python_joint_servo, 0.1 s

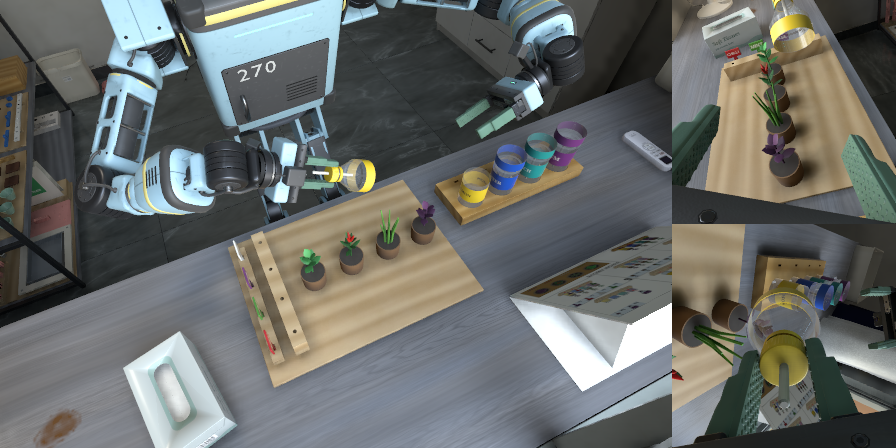R joints 72 37 -50 114 94 -61 37, 442 -17 258, 1 86 -51, -39 47 79, 32. L joints 79 70 -57 92 144 -74 70, 472 292 275, 0 -92 -40, -86 21 -46, 90. Torso joints 454. Base. Camera 960 -186 841, -56 18 -81, 40 91 -7
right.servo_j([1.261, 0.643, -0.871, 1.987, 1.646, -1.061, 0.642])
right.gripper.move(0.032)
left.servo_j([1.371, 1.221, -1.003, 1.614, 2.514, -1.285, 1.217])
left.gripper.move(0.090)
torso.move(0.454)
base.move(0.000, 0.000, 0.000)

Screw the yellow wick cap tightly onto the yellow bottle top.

right.servo_j([1.117, 0.594, -0.716, 1.950, 1.718, -1.041, 0.167])
right.gripper.move(0.027)
left.servo_j([1.370, 1.189, -1.045, 1.681, 2.585, -1.169, 1.205])
